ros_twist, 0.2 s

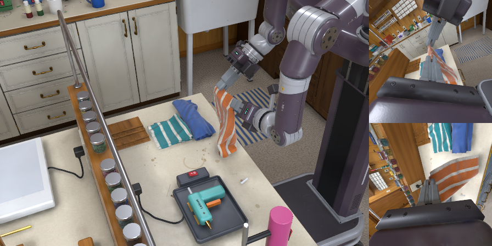R 423 -35 1034, 74 1 -67, -67 -1 -74, 3. L 423 65 1031, 14 -96 -23, -79 3 -61, 3. Base. Camera 888 925 1780, -25 -72 -64, -93 36 -4

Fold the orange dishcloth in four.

right_twist: {linear: {x: 0.033, y: 0.002, z: -0.021}, angular: {x: 0.00, y: 0.01, z: 0.05}}
right_gripper: {position: 0.000}
left_twist: {linear: {x: 0.033, y: 0.005, z: -0.022}, angular: {x: 0.03, y: -0.02, z: 0.03}}
left_gripper: {position: 0.004}
cmd_vel: {linear: {x: 0.000, y: 0.000}, angular: {z: 0.00}}
